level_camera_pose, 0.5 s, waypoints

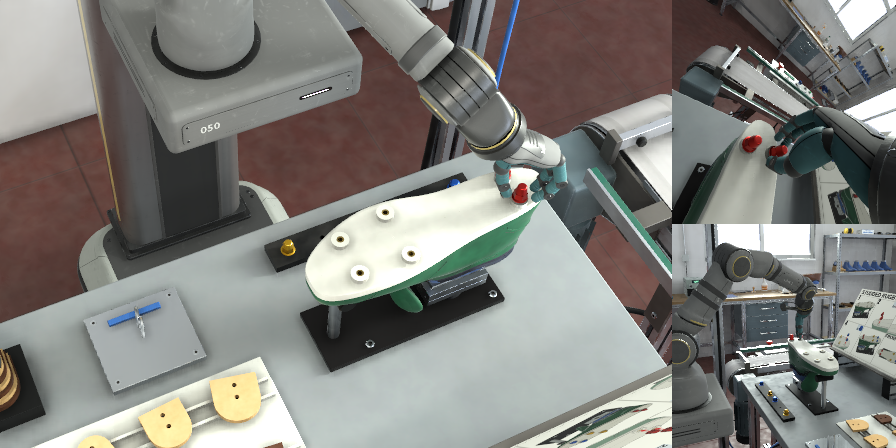R 265 1018 786, -1 100 -1, 100 2 6, 22, tips 13 22 104, 20 57 105, 6 56 105. Base. Camera 1223, 4 81 58, 100 -5 0
R566755447499600499600502506022t500500500i500500500m500500500 B500500500

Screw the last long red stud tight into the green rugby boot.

R566754446500600500546500589022i500501500m500500499
